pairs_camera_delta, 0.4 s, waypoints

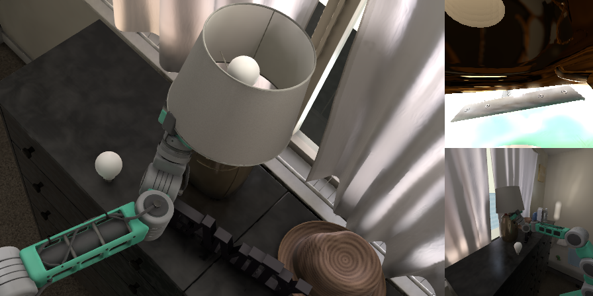R -26 -148 1118, 38 -85 -36, -60 -52 60, 30. Camera 1271, 16 -48 -87

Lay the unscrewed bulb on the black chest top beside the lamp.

position x=+8 y=-16 z=-24 rotation rx=+4.1 ry=+17.0 rz=+6.3
